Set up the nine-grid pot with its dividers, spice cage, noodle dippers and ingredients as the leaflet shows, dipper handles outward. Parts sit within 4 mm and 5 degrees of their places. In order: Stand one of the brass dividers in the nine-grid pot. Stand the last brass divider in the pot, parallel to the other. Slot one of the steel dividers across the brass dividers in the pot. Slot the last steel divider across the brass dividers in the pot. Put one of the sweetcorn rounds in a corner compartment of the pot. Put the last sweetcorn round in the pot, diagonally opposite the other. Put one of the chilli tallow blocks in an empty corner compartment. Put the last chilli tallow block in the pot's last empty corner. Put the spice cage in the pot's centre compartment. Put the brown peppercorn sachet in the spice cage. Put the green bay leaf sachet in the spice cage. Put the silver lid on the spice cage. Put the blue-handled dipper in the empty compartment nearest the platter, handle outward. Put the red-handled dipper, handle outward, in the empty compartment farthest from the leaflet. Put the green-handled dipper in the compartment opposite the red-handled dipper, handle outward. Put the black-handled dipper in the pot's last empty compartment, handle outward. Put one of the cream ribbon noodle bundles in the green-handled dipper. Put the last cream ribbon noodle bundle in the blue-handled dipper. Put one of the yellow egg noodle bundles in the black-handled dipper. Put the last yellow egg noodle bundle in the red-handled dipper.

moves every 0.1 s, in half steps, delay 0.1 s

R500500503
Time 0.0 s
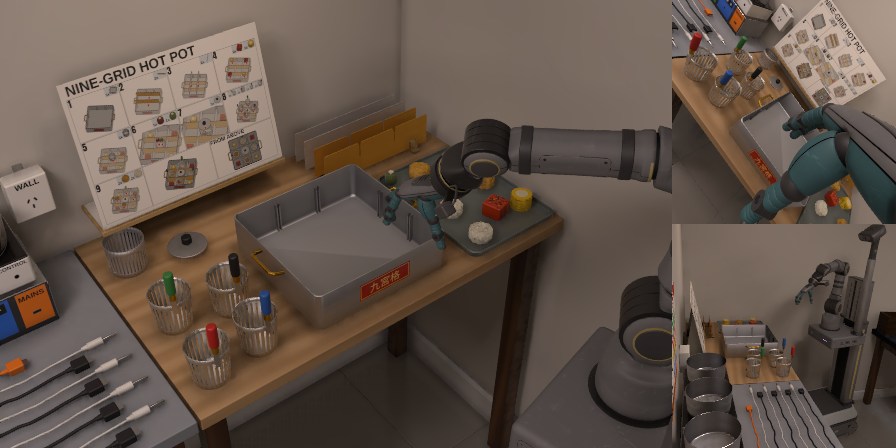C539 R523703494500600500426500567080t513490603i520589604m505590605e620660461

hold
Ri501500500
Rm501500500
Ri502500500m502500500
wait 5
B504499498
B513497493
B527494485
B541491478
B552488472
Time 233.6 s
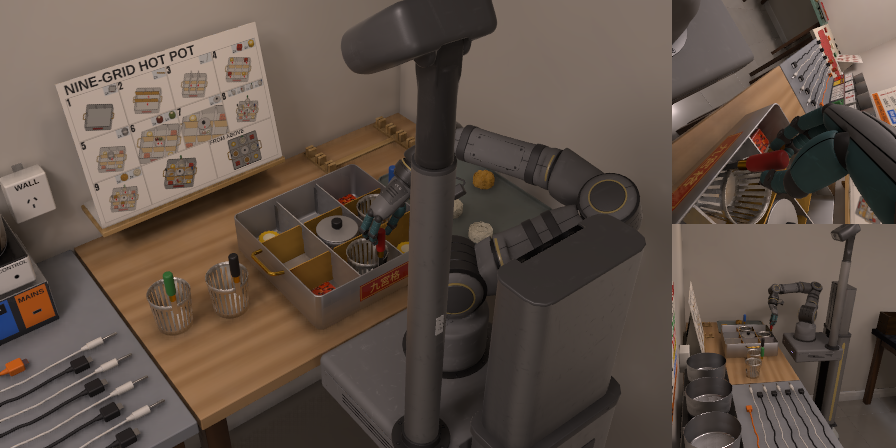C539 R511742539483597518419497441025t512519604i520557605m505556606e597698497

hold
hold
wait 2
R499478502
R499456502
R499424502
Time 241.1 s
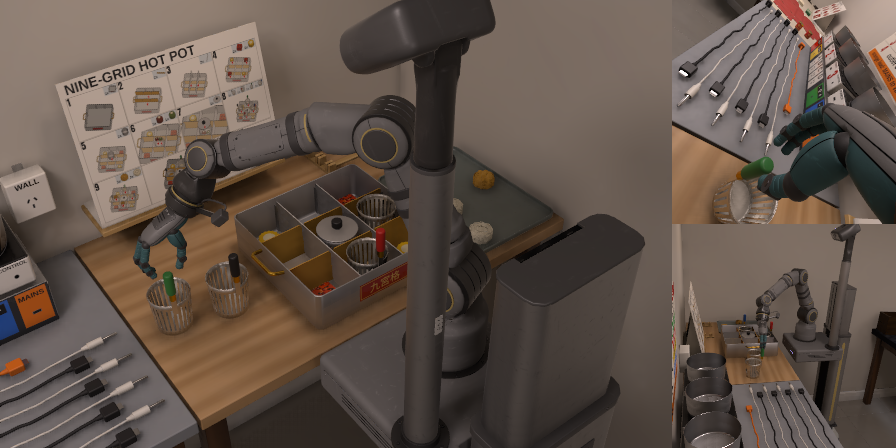C539 R418739514500600500406500465031t512518604i520561605m506561606e512666505

R500524503t500505500i500495500m500494500
Rt500504500i500495500m500494500
Rt500504500i500495500m500494500
R502500501t500504500i500495500m500494499
R502500501t500504500i500495500m500494499
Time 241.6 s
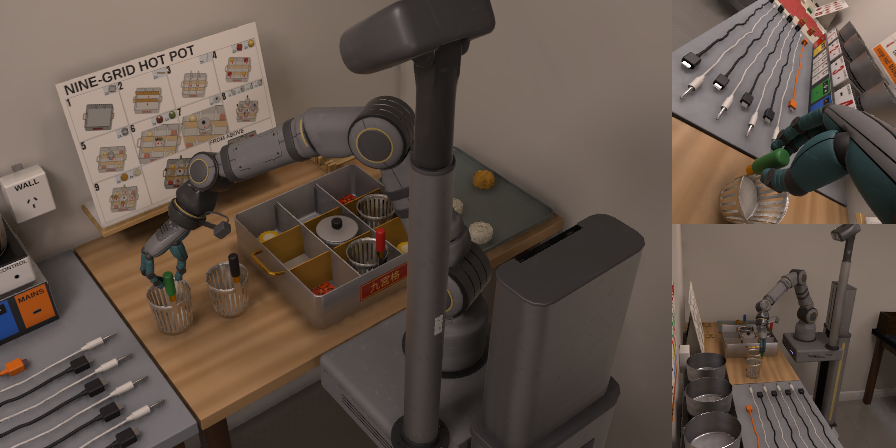C539 R418743515500600500406500465016t513524605i520554605m506552606e511666506

Rt500505500i500495500m500494500
Rt500502499i500499499m499499499
Rt501507498i499498499m499498499
Rt501512496i499496498m499496497
Rt501513496i499494498m500495497
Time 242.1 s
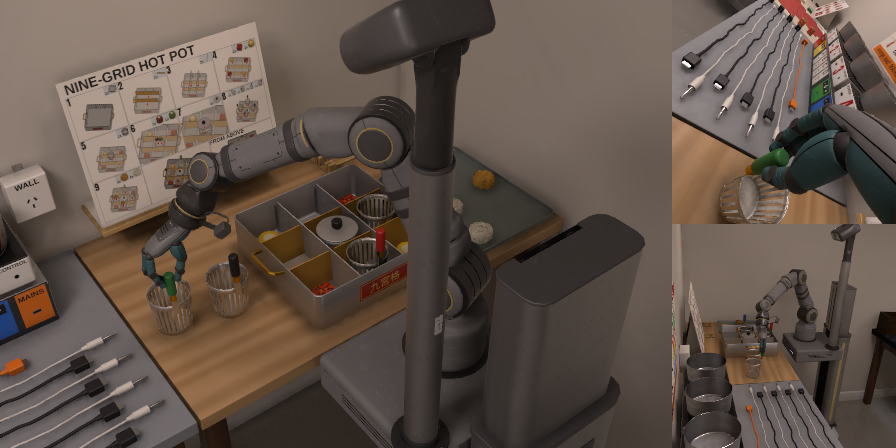C539 R418743515500600500406500465011t513526604i520552605m505549605e511666506

Ri499493498m500494497
Rt500508498i499495499m500496499
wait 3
R502472501
R502444501
R502404501
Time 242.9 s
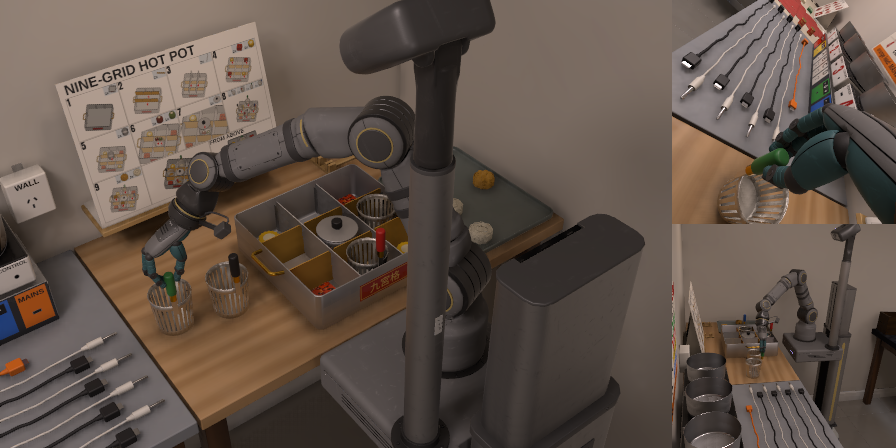C539 R418741515500600500406500465011t512526604i520551606m505549606e512666506

R504378505
R511370518500504500500t501509497i499495498
R522378534500510500500t501511497i499494498m500495497
R526410542500528500500t501512496
R529442544501546498500
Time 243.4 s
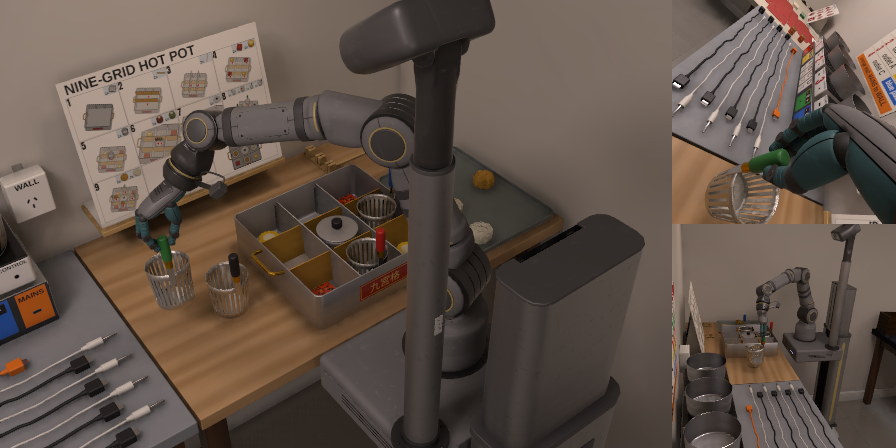C539 R420719517500600500405500468010t512527604i520551605m506548605e518663502

R531470546501560498500
R533484550503566500500i499493498
R537492558503568500500
R539498562503568500500
R541500566503568500500
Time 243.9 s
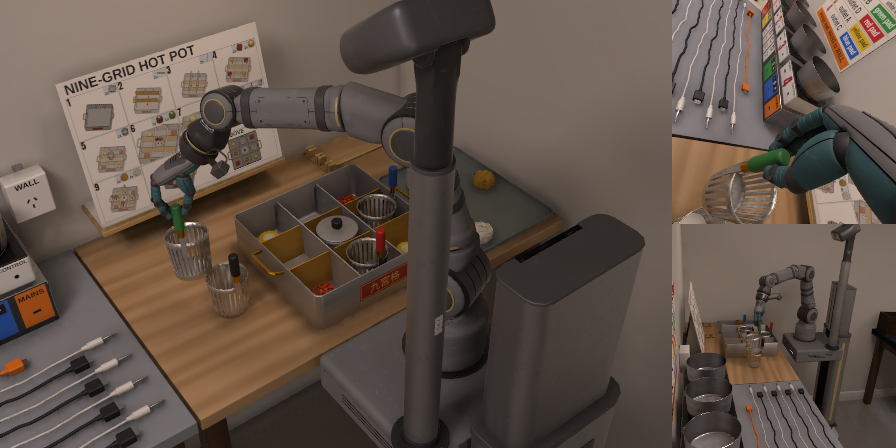C539 R426713527501600501400501508010t512527604i520551605m506549605e525660497

R542502567503568500500
R544500568504568498500
R544502568504568498500
R544500568504568498500
R542502567503568500500
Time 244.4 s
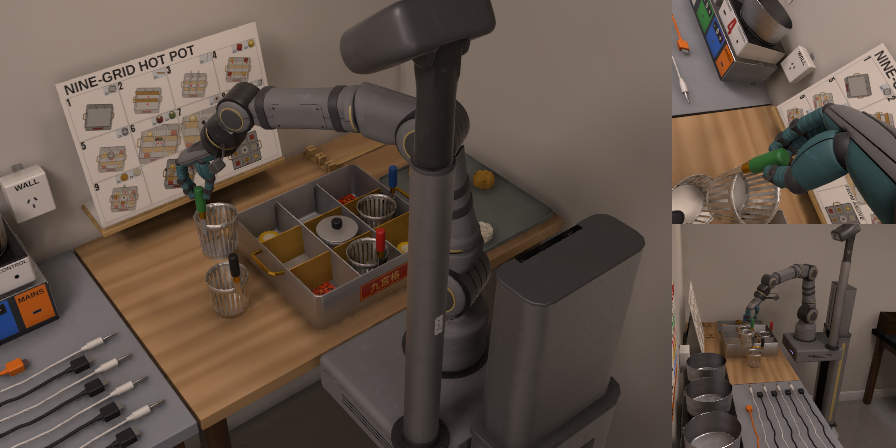C539 R435714540502600502415501552010t512527604i520551605m506549605e529660495

R542502567503568500500
R542502567503568500500
R544502568504568498500
R543500570504568498500
R543500570502568497500
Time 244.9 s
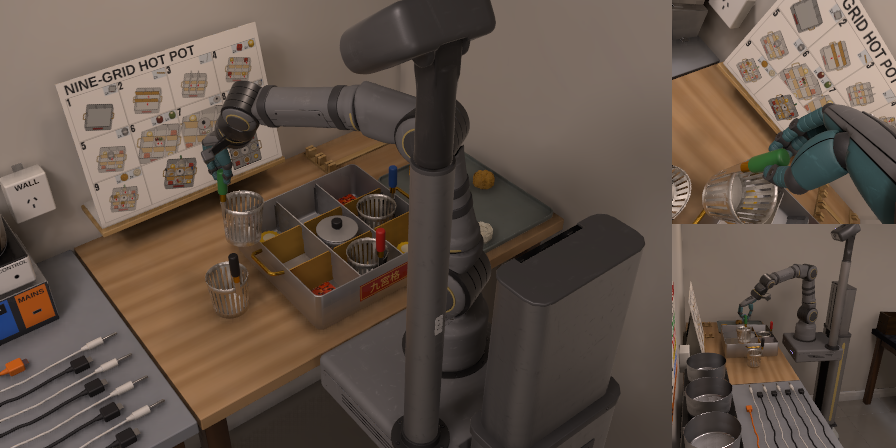C539 R443715553504600502448500585010t512527604i520551605m506549605e527660497

R541502568500568497500
R542502567500568497500
R544502568500568497500
R544502568501568496500
R544502568501568496500
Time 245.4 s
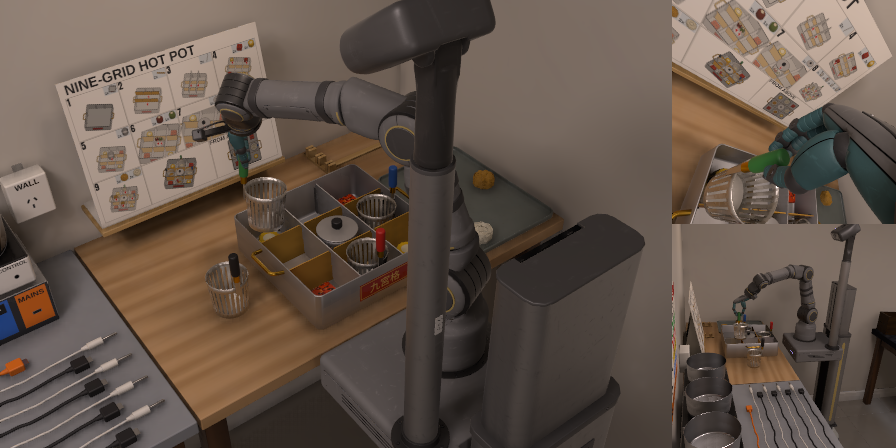C539 R452715566506600500492501600010t512527604i520551605m506549605e520662502

R544502568500568497500
R544502568500568497500
R543502570500568497500
R542502567501566496500t502511497
R544504568501566496500
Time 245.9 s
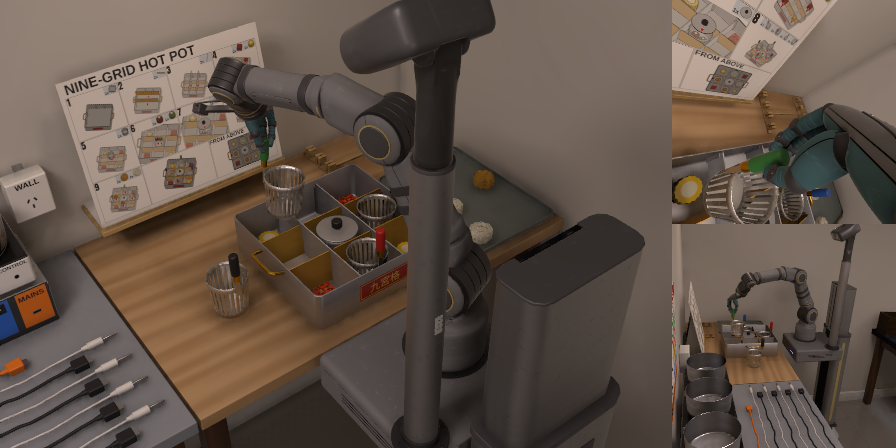C539 R460715580507600496539501592010t512527604i520551605m506549605e511667510

R544502568500566497500
R542502567500566497500
R542502564500564497500
R535502554500554497500
R529502542501542498500
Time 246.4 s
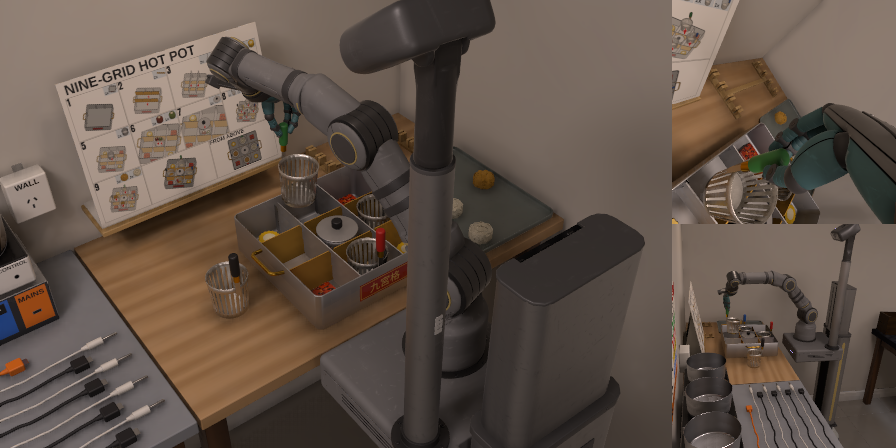C539 R468716593507599492575500566010t513527604i520551605m506548605e501680523

R518502526501526498500
hold
hold
hold
hold
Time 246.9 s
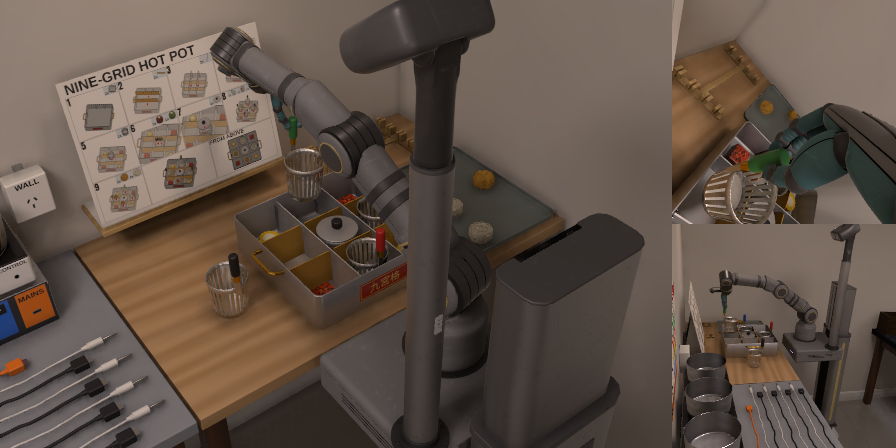C539 R471716597506599492584499554010t513527604i520551605m506548605e499685527

R501516498495498494500
R500536497488496489500
R500558497488496489500
R500572500
R502582501
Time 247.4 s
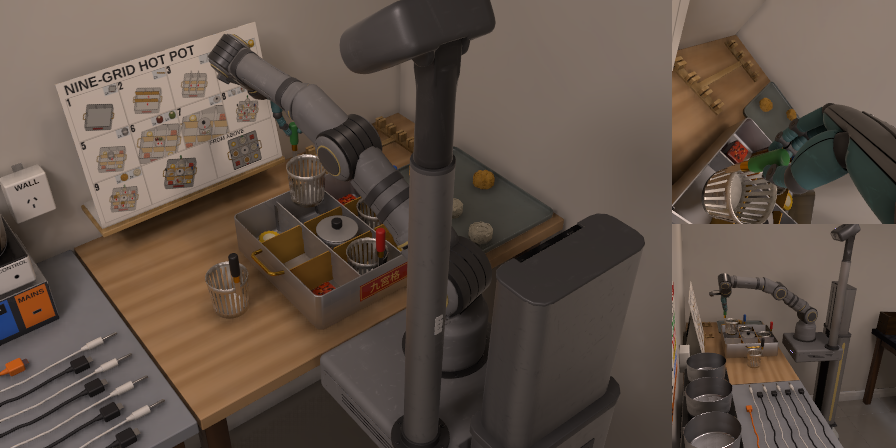C539 R471722597511599487583498555010t513527604i520551605m506548605e498687528

R502582501
R502576501
R500562500
R501540498
R501520498
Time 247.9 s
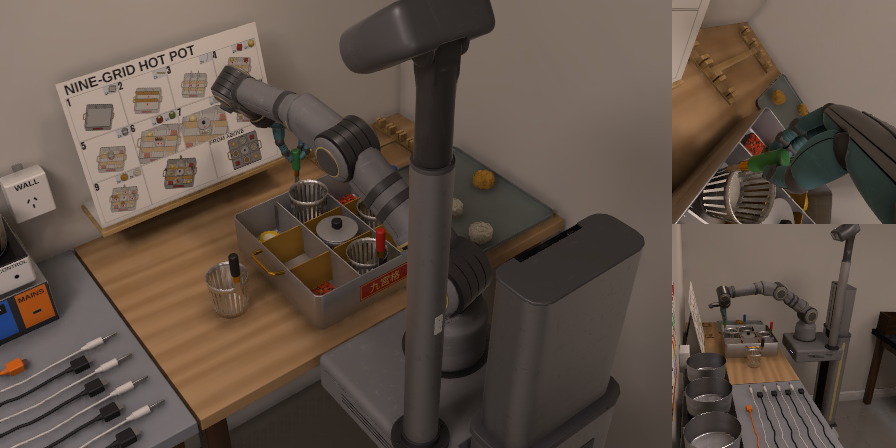C539 R471738597512598487583497555010t513527604i520551605m506548605e497687528

hold
R502500501
hold
hold
R502504501t501511497i498492497
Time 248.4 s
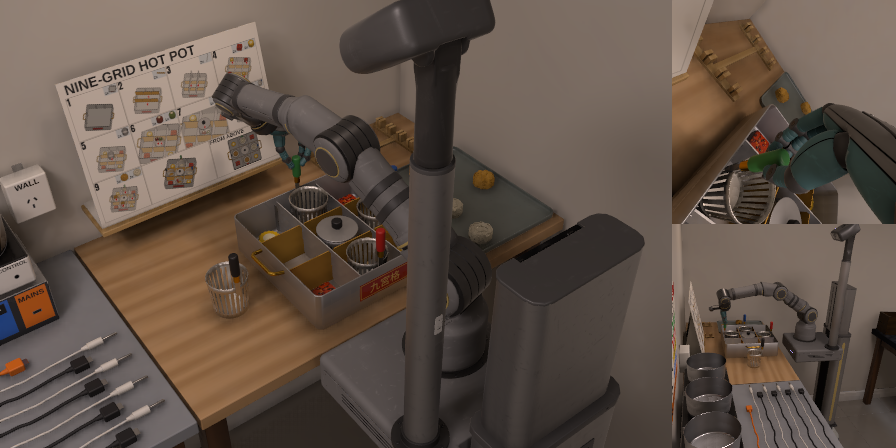C539 R471739596512598487583497555010t513527604i520551605m506548605e498687527

R502508501
R503512500
R503512500t500509498i499494498m499497499
Rt500503499i500498499m500499499
Rt500499500i500501500m500501500
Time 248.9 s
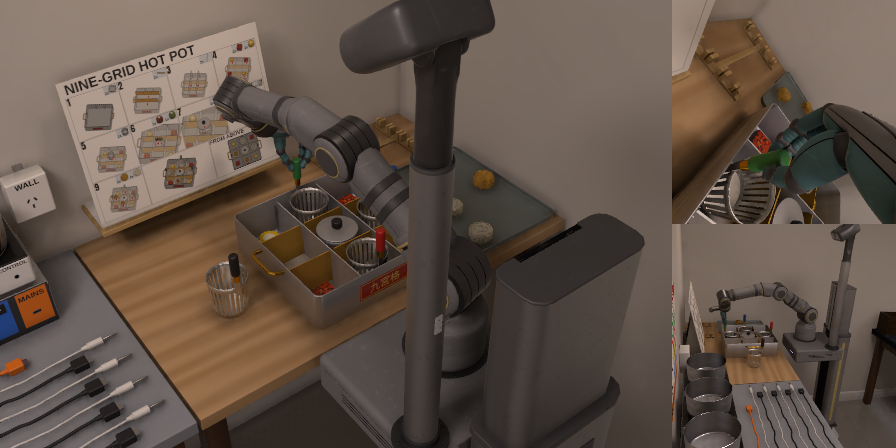C539 R471741596512598487583497555011t513526605i520551605m505548605e497687527

R500500500i500502500m501502500
Rt500498500i500502500m500502500
Rt500498500i500502500m500503500
Rt500495500i500505500m500507500
Rt500495500i500506500m500509500
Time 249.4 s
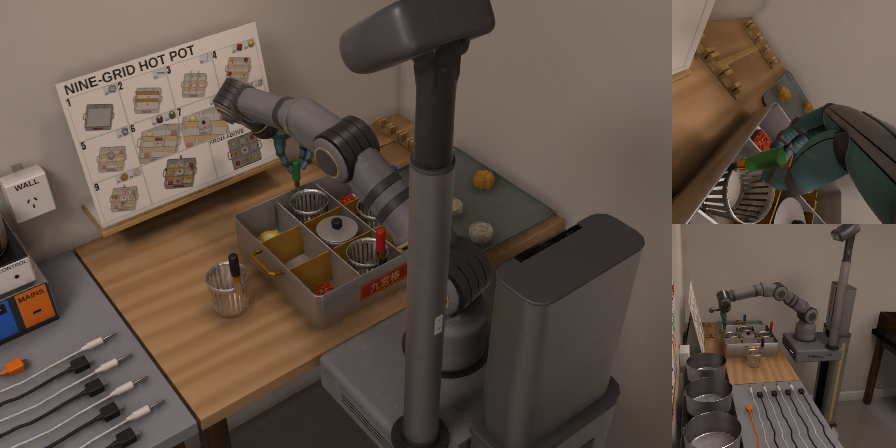C539 R471741596512598487583497555016t513523605i520554605m506551605e497687527

hold
hold
hold
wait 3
R498502506
R494504511t500504500i500497500m500497500
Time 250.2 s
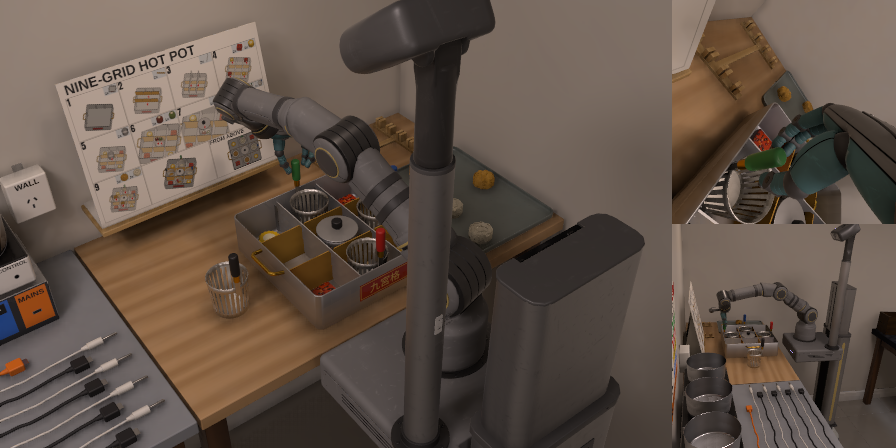C539 R471741596512598487583498555028t513519605i520559605m506560605e497687528

R494506511t500506500i500495500m500495500
Rt500506500
Rt500505500i500495500m500495500
Rt500505500i500495500m500495500
R502498501t500505500i500495500m500495500
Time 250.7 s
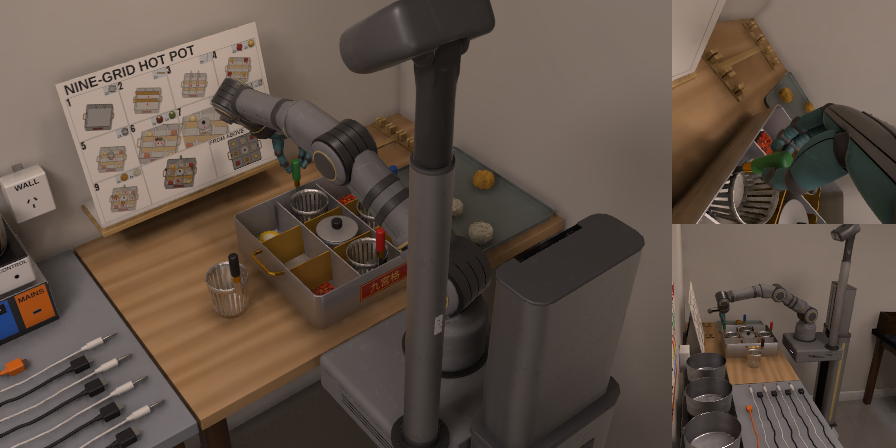C539 R470742598512598487583497555016t513525605i520554605m506554605e497689529

Rt500500499i500495500m500495500
Rt500503499i499499499m499499499
Rt501509497i499498499m499497498
Rt501515496i499497499m499496498
Ri499495499m500495498
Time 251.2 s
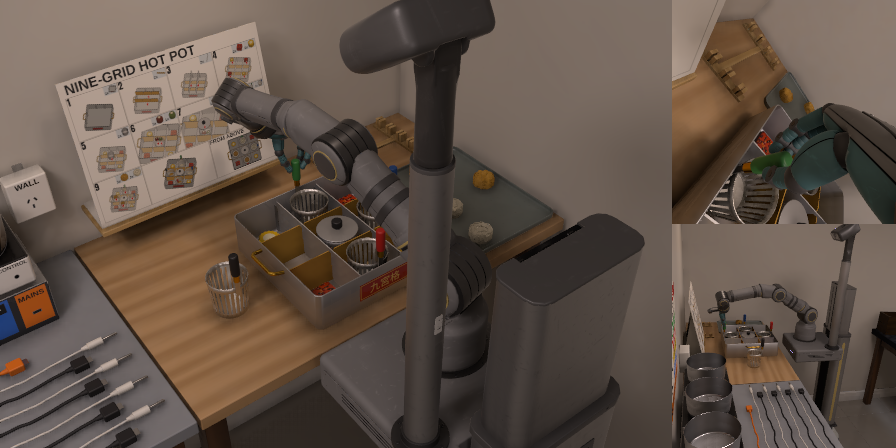C539 R470742598512598487583498555012t513527604i520551605m505552605e497689529

Ri499494498m500494498
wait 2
R501496498i499494498
R501494498500504500500
R502496497
R502500497500506500500t500509498i499496499m500495498
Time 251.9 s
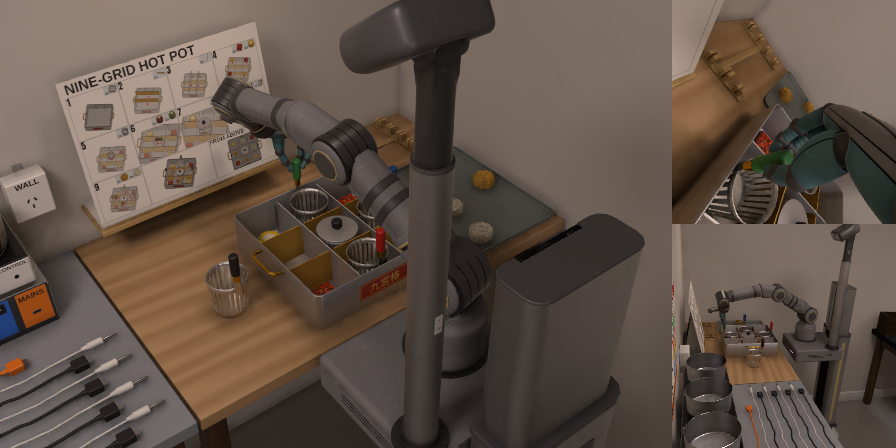C539 R470742597512598487584497554011t513528604i520551605m505552605e496689529

Rt500503499i500499499m500498499
Rt500499500i500501500m500501500
Rt500499500i500501500
Rt500498500i500502500m500502500
Rt500498500i500503500m500503500
Rt500494500i500506500m500506500
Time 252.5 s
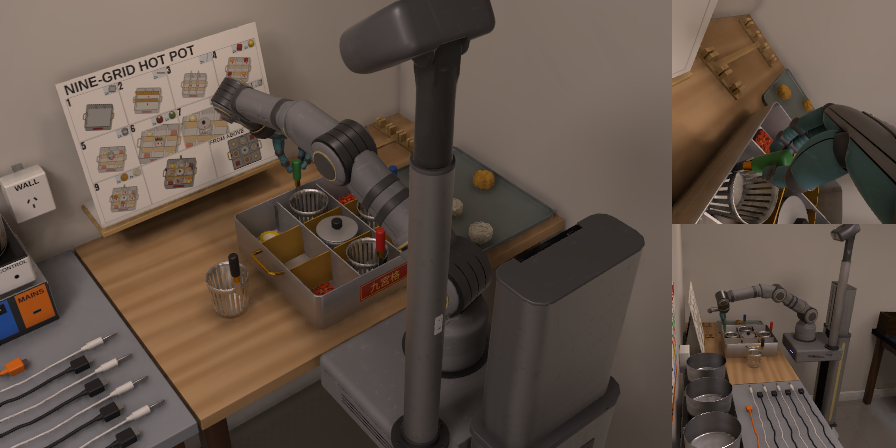C539 R471742597511598486585497553015t513525605i520553605m506554606e496690529

R502500501t500494500i500506500m500506500
hold
hold
hold
hold
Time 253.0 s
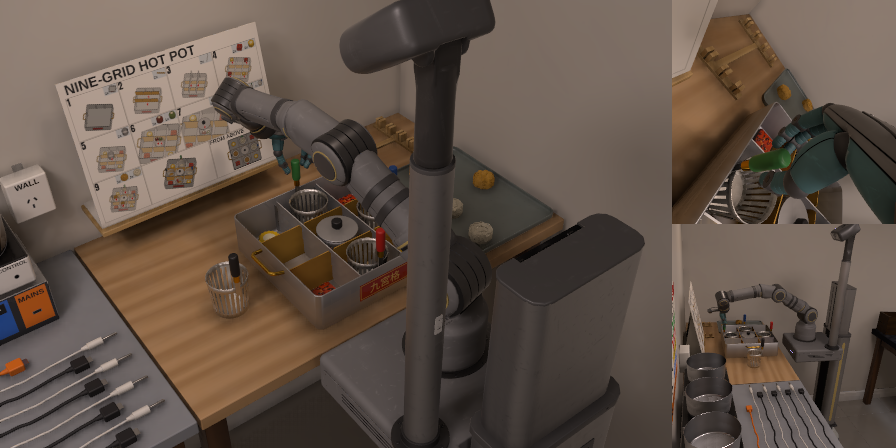C539 R471742597512598486585497553028t512519605i520559605m506560606e496690529

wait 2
R500500503
R500500507t500504500i500497500m500496500
Rt500506500i500495500m500494500
Rt500506500
Rt500505500i500495500m500494500
Rt500505500i500495500m500494500
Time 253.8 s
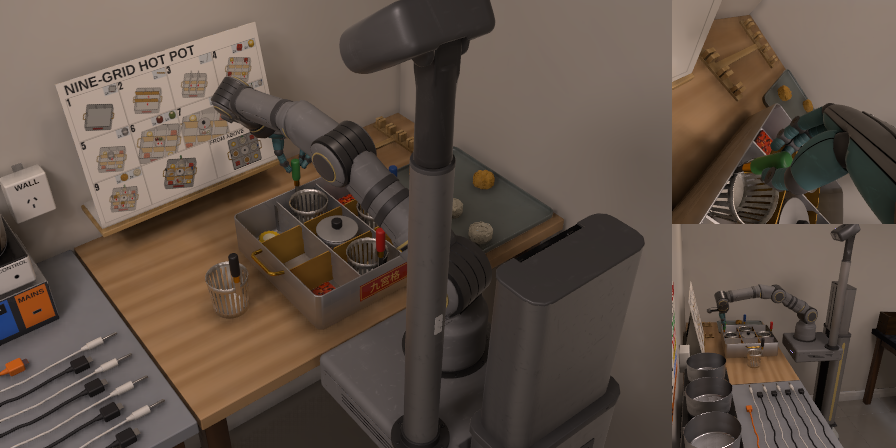C539 R470742598512598486585497553017t513525605i520555605m506554606e496691530

Rt500505500i500495500m500494500
Rt500500499i499495500m500499499
Rt500503499i499499500m500498499
Rt500508498i499498499m500496498
Rt501513497i499497499m499494498
Rt501512497
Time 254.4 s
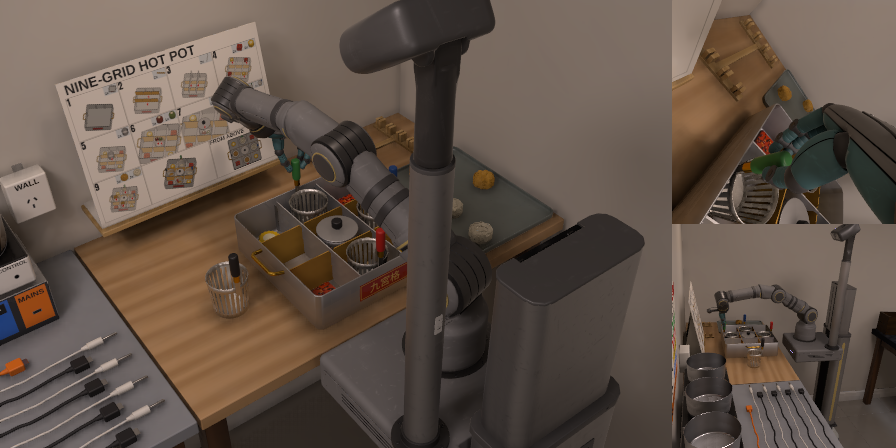C539 R470742598512598486585497553012t513526605i520551605m506551606e496691530

Rt501510497i499496499
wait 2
R501496498
R502494497
R504496495
R504500495t500507498i500496499m500496498
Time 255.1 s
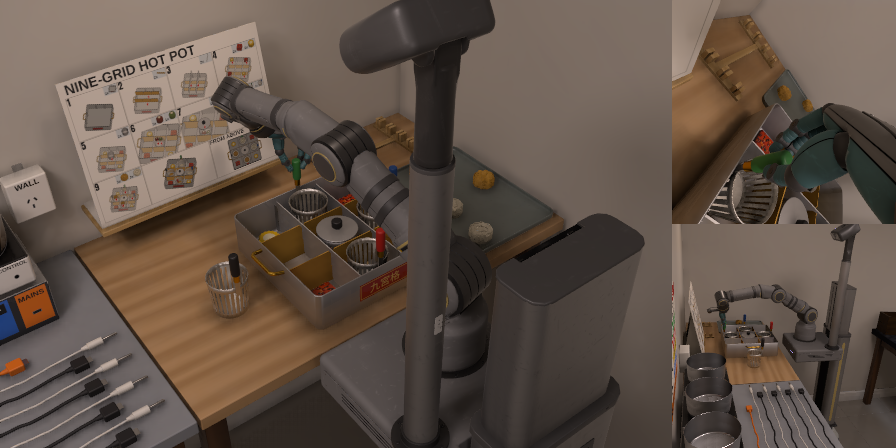C539 R470742598512598486585497553011t513528605i520551606m505551606e496690529

R502502497t500502499i500499499m500498499
R501502498t500499500i500501500m500501500
Rt500499500i500502500m500502500
Rt500499500i500503500m500502500
Rt500498500i500503500m500503500
Rt500495500i500505500m500505500
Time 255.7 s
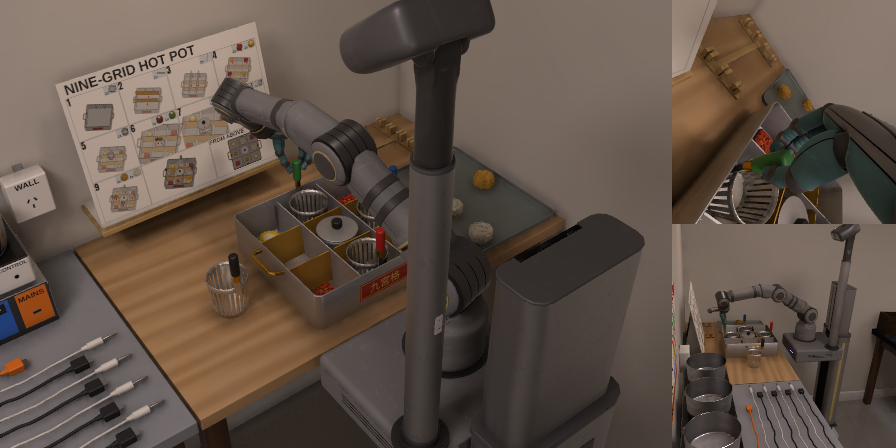C539 R471742597512598486585497553015t513525605i520554606m505553606e496690529

Rt500493500i500506500m500506500
Rt500495500
hold
hold
hold
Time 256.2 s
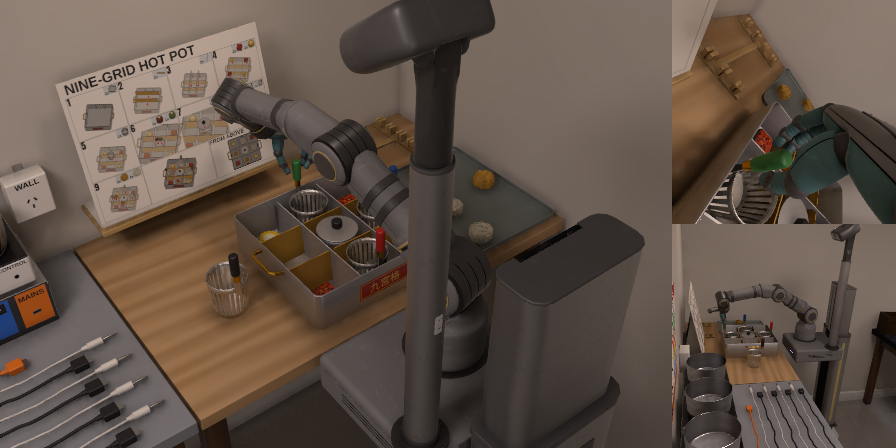C539 R471742597512598486585497553028t512519605i520560606m505560606e496690529

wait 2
R501474498
R498450493500498500500t500498500i500501500m501502500
R492430474500490500500t500497500i500503500m501503500
R483426452500478503500e524440458
R478442433502456504500
R475462424502436507500
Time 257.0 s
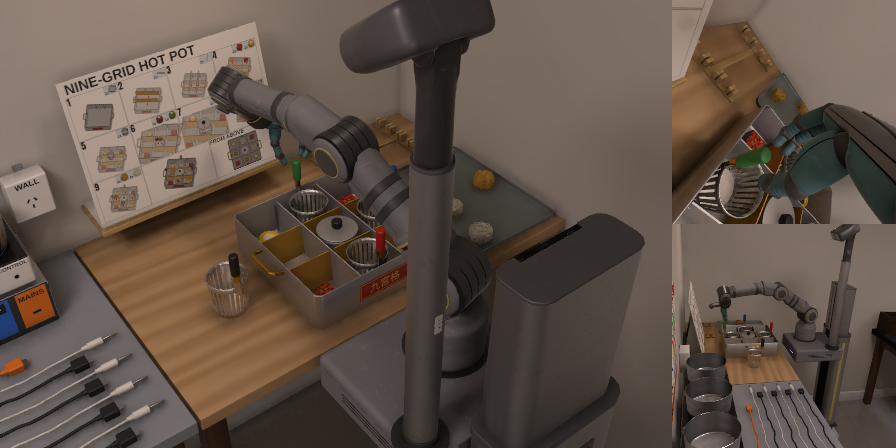C539 R469732593512598487581498559033t512517605i520563606m506562606e499682523

R471484408502420507500
R467496398502414507500
R464502388502412507500
R462504384501412508500
R463504382501412508500
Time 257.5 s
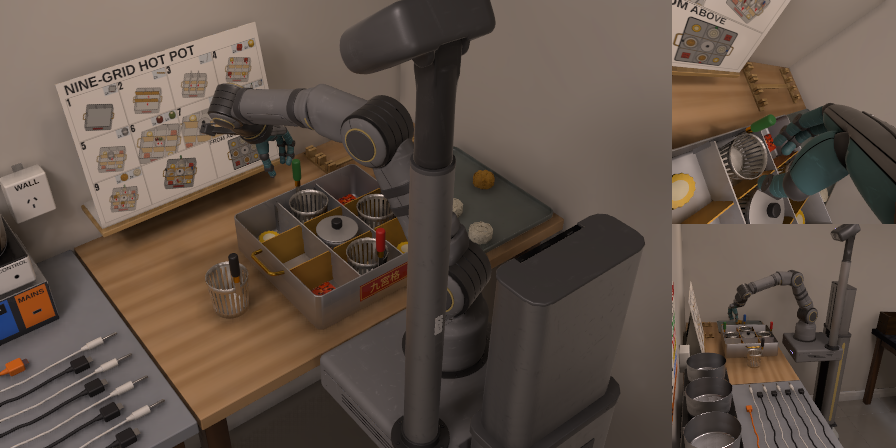C539 R462729574512599496539499592034t512516605i520563606m506562606e514665506

R463504382498412509500
R464504385498412509500
R462504384497412508500
R462504387495412506500
R462504387494412508500
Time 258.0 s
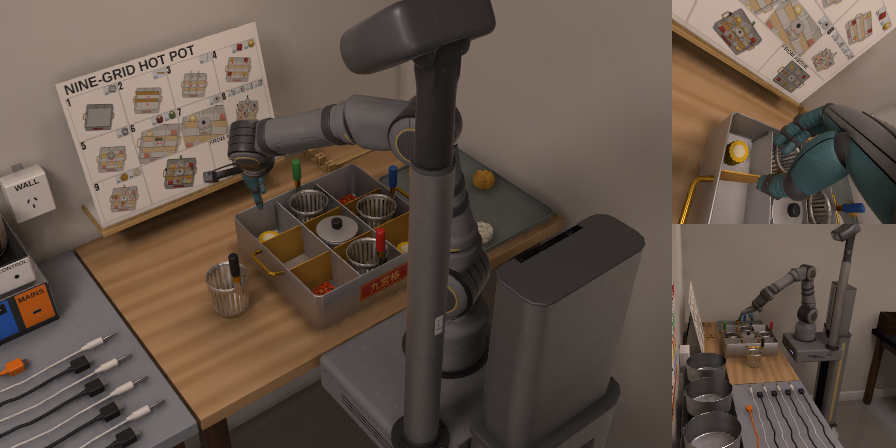C539 R454730551507600502479499598034t512516605i520563606m506562606e530659494

R463504390494414508500
R465502394494418508500
R470502410495430506500
R478502433496446505500
R486500462498466503500
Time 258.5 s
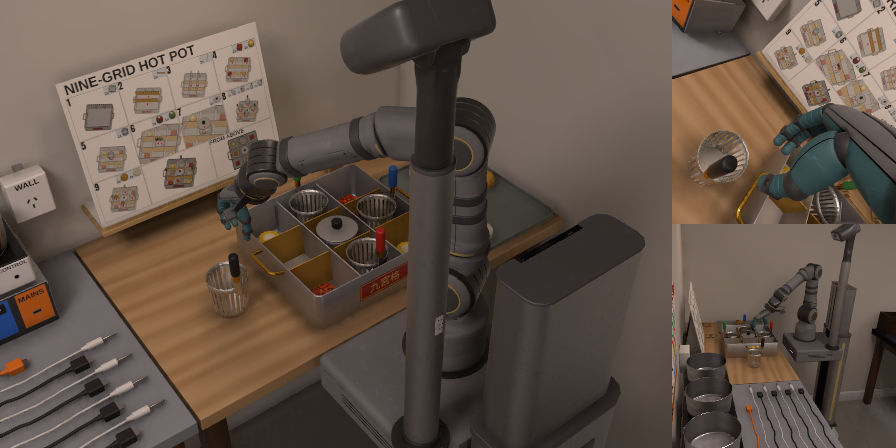C539 R447731529501600501430500571034t512516605i520563606m506562606e538659490

R493500482
hold
R500500500
hold
hold
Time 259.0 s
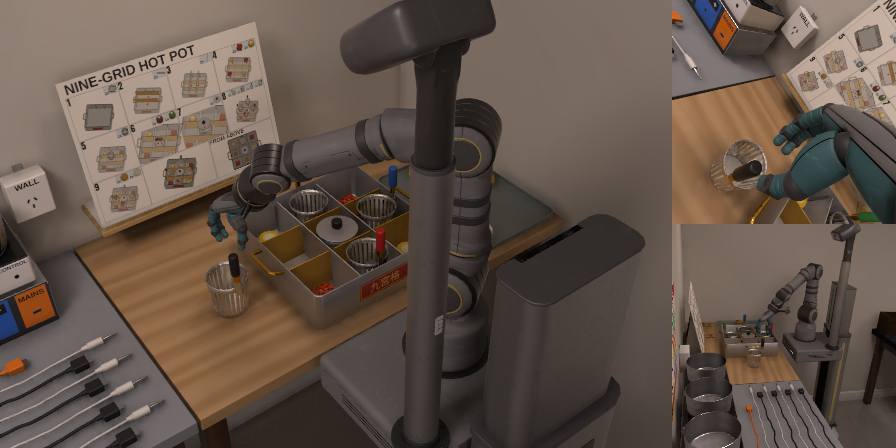C539 R446731526500600501423499563034t512516605i520563606m506562606e539659490

R500516503
R499534502498500499500
R499552502
R498558503497500500500t500504500i500497500m500496500
R499552502t500507500i500494500m500494500
R500542503m500494500
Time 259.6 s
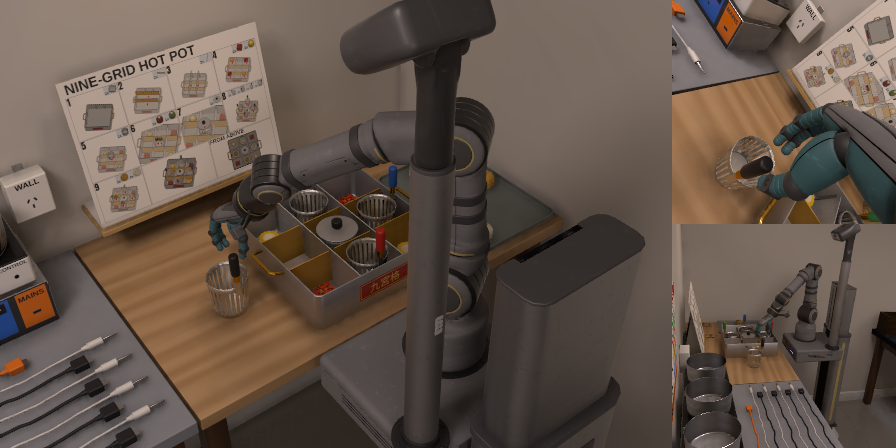C539 R446739526500600500423500563031t512518605i520562606m506561606e535659491

R502526501t500506500i500494500m500493500
Rt500505500i500494500m500493500
Rt500504500i500494500m500493500
Rt500505500i500494500m500493499
Rt500501499i500494499
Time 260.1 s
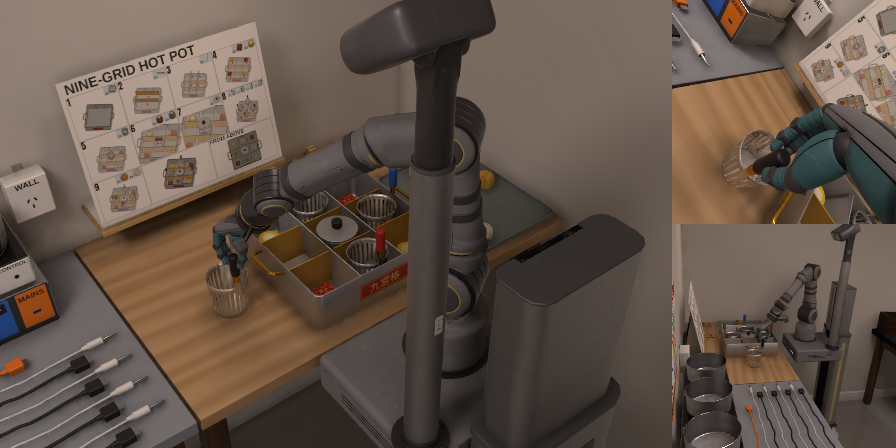C539 R446743526500600499423500563014t513525605i520553606m506551606e534659492

Rt500502499i500497499m499497499
Rt501508498m499497498
Rt501513497i499497499m499495498
Rm500496498
Rt501510497i499495498
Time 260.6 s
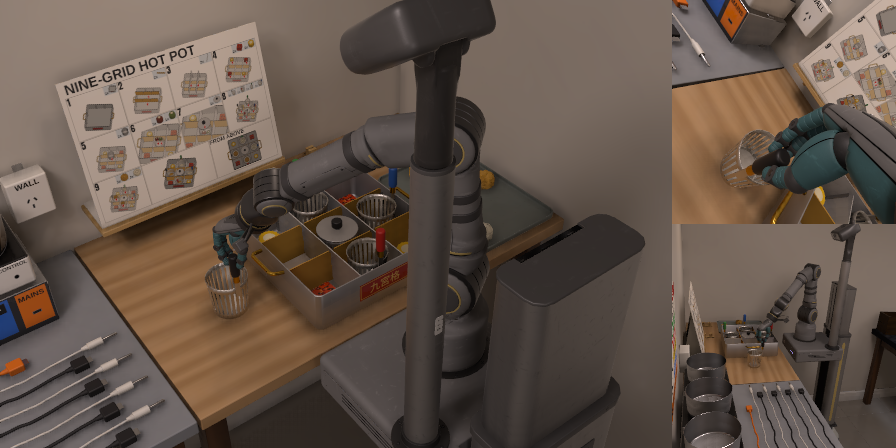C539 R446743526500600499423500563011t513527605i521551606m505549606e534659492

hold
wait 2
R499474502
R500446503
R502408504
R505386506500504500500
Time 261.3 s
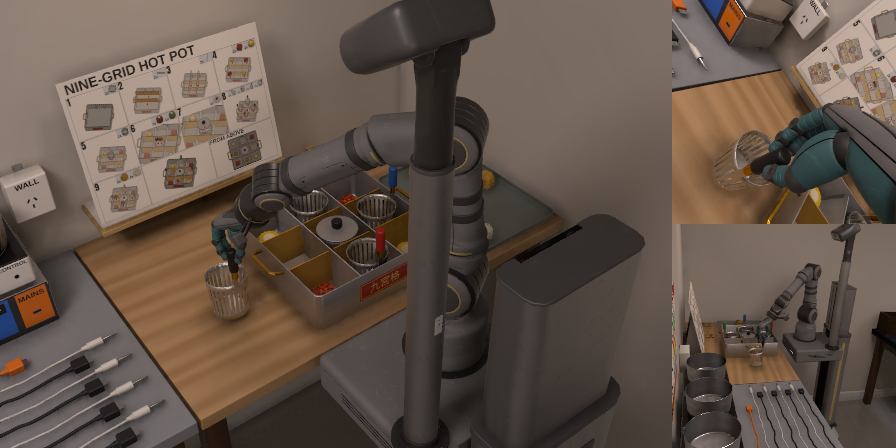C539 R446737526500600500423500563010t513527604i521551605m506549606e537659491

R510386513500514500500
R516402522502526501500t500511497i498493498m500494498
R521430526503542500500t501512496
R520452527504554501500m499493497
R520470527504562501500
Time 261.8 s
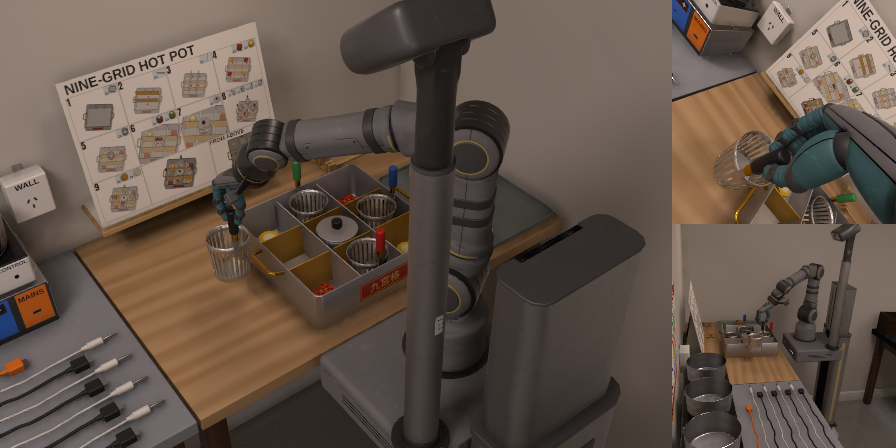C539 R448719529500600500436499577010t513527604i520551605m506549606e541659488

R520478527504564501500
R521482528504566501500i498492498
R521486528504566501500
R523488530506566499500
R522492531506564499500
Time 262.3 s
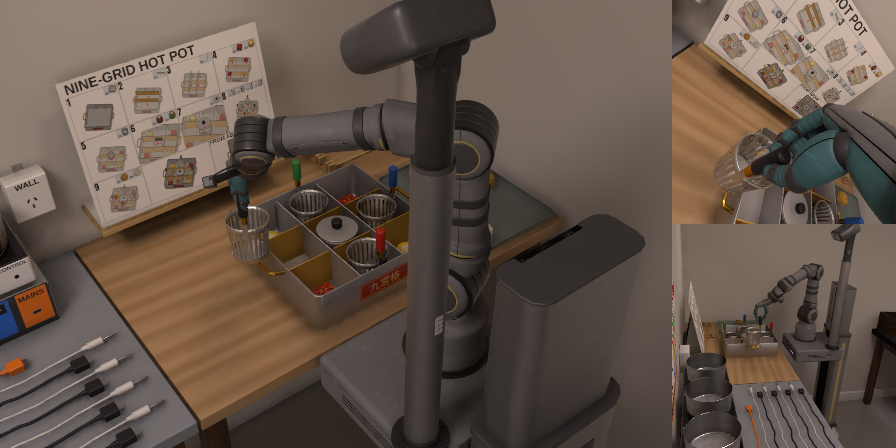C539 R452715534500600503476497597010t513527604i520551606m505549606e537659489

R523494532506564499500
R522494531504564498500
R523494530504566498500
R521496528504566498500
R521498526505566496500t500512496i499492497m500494497
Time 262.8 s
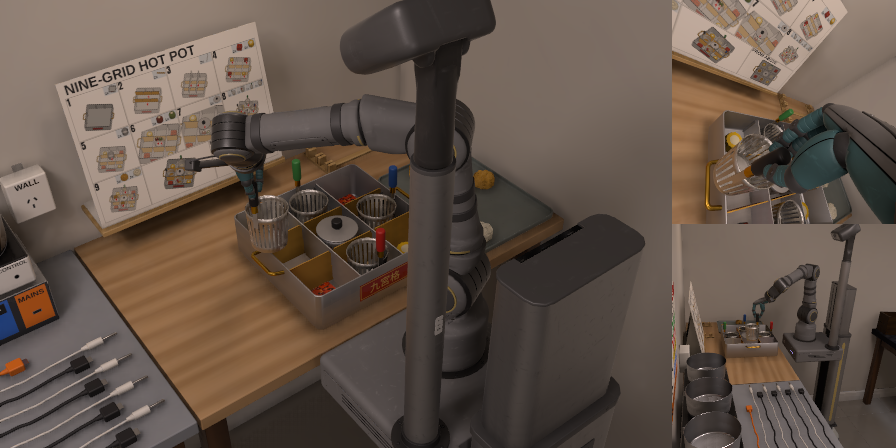C539 R457714540503600505521494598010t513527604i520551606m505549606e529659493

R518498523505566496500
R516500522505564496500
R516502522504562498500
R518510526501544498500
R521516528501526498500
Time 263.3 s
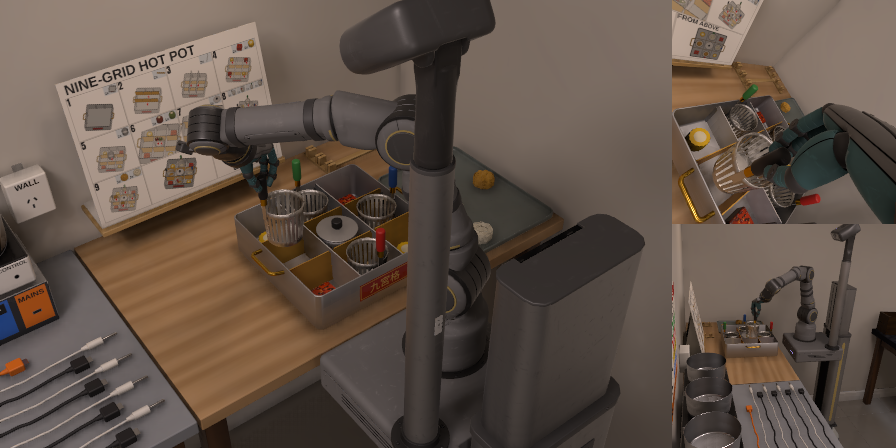C539 R460715545507600506560491580010t512527604i520551606m505549606e519662499

R518516523
hold
hold
hold
hold
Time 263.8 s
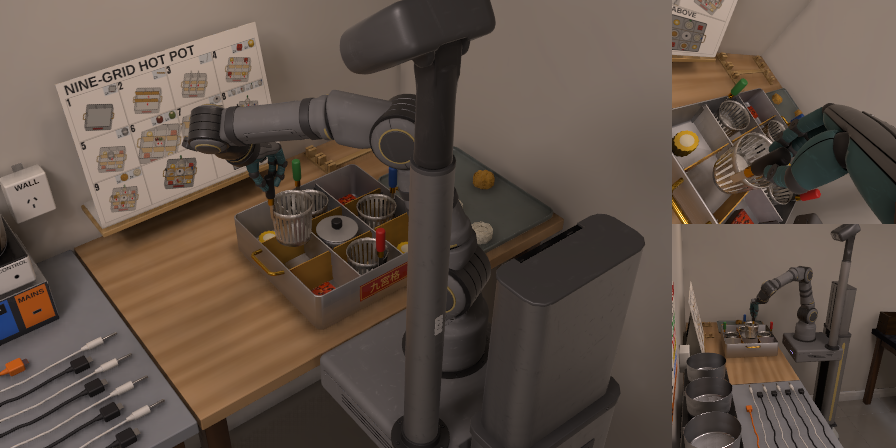C539 R462717547508600506563490577010t512527604i520551606m505549606e519662500

R503518500498498499500
R503538500497496500500
R503562500
R502574501
R502582501
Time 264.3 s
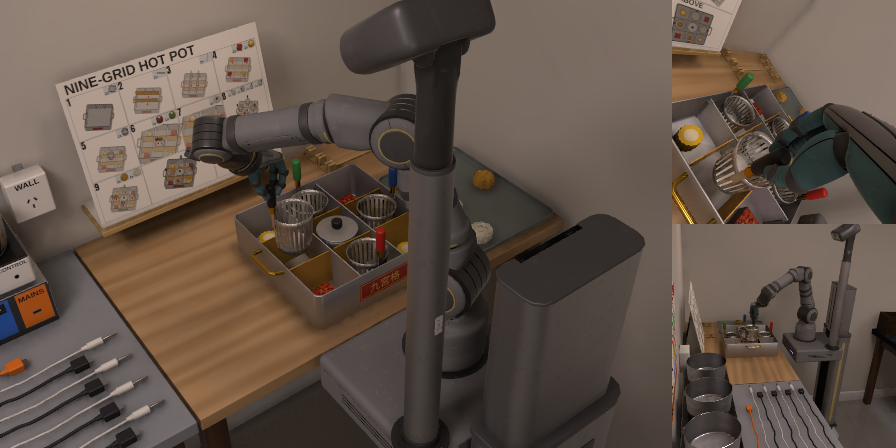C539 R463725547508600505562491578010t512527604i520551606m505549606e518662500

R502584501
R502576501
R502564501
R502542501
hold
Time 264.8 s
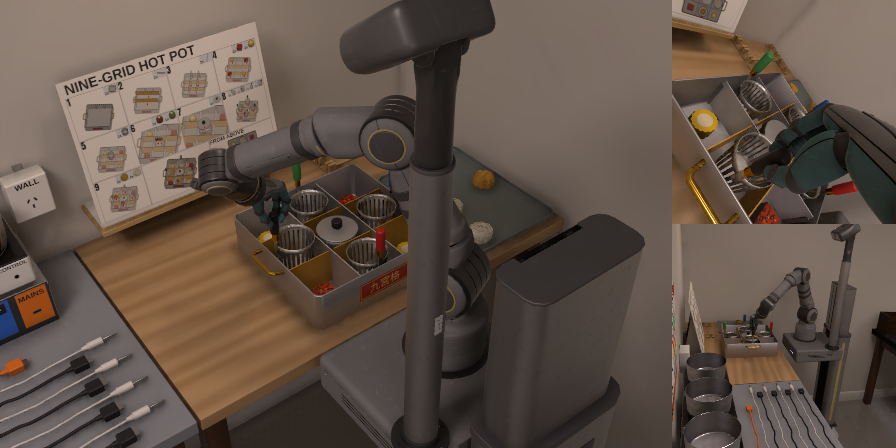C539 R463739547508600505562491578010t512527604i520551606m505549606e515664502

hold
hold
hold
R502502501500502500500
R503508500
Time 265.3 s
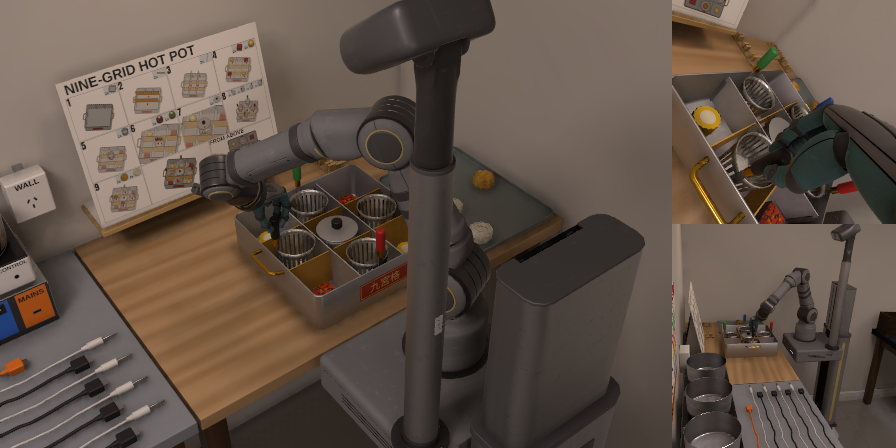C539 R463740547507600505562491578010t512527604i520551606m505549606e514664503

R503510500
R503512500t500509498i499494498m500496498
Rt500503499i500498499m500499499
Rt500499500i500501500m500501500
Rt500499500m500501500
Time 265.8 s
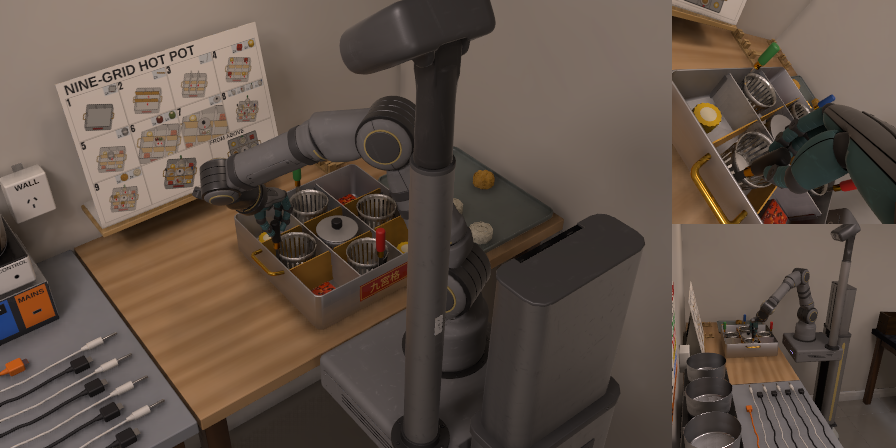C539 R463742547508600505562491578013t512526604i520552606m505550606e514664503

Rt500498500i500502500m500502500
Rt500498500i500503500m500502500
Rt500494500i500506500m500507500
Rt501493500i500507500m500509500
Rt501496500i500505500
hold
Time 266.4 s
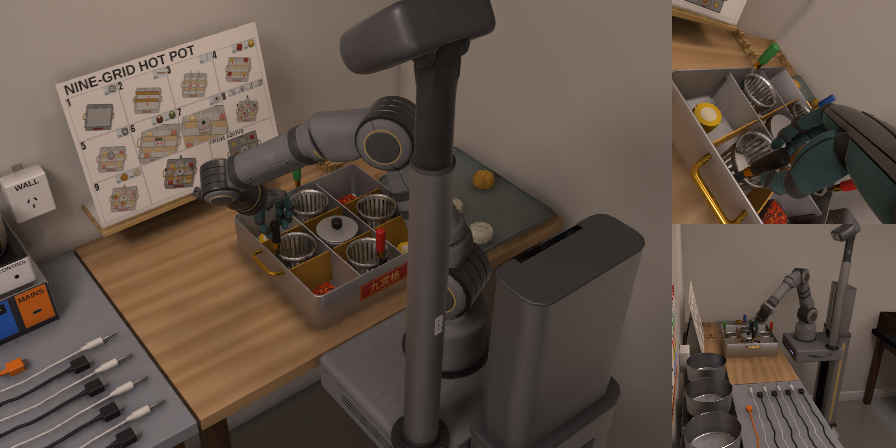C539 R463742547508600505562491578027t512519604i520559606m505559606e514664503

hold
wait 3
R500482503
R500466503
R500456503
R502458501
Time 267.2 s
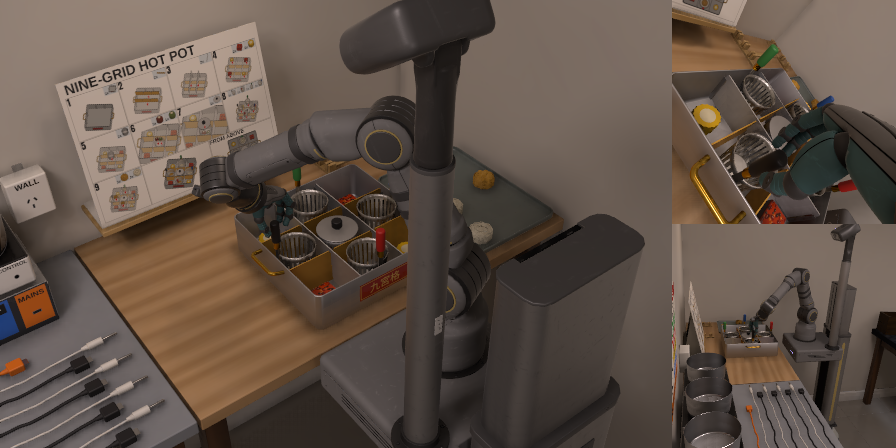C539 R463739547507600505562491578028t513519604i520560606m505560606e515664502

R502472501
hold
R502494501
hold
hold
